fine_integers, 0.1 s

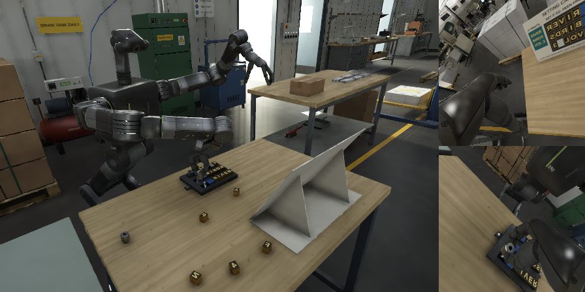R 487 -125 95, -1 0 -100, -98 18 1, 17, tips 15 29 124, 24 61 126, 6 61 125, -10 43 56, -22 42 51. L 540 340 356, 0 0 -100, -100 1 0, 96, tips 15 12 123, 21 -106 124, 4 -106 125, -13 -107 122, -28 -104 102. Base. Camera 980 -852 612, -44 79 -42, 88 47 -4
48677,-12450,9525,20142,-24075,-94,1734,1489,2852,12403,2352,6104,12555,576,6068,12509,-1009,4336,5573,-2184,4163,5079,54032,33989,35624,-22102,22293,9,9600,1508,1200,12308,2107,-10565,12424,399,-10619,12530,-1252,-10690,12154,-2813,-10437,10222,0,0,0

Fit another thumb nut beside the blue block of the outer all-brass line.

48937,-10401,8332,21748,-22587,49,248,1684,4218,12014,2199,5224,12255,565,5544,12307,-1021,4364,5550,-2146,4163,5082,53983,33965,35620,-22100,22290,1,9600,1508,1200,12308,2107,-10565,12424,400,-10619,12530,-1252,-10690,12154,-2812,-10437,10222,4,5,0
